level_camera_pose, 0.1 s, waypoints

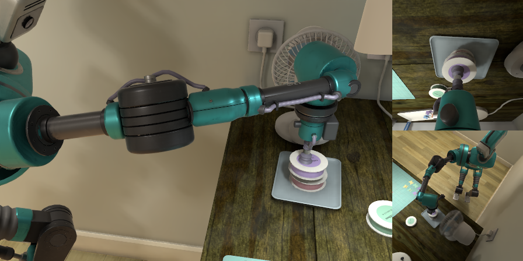R 193 465 621, -1 100 0, -1 0 100, 0. Camera 521, 0 54 84, 100 1 0
R548616405499600500499500600000

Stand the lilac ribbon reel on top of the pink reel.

R550618406500600500499500600000
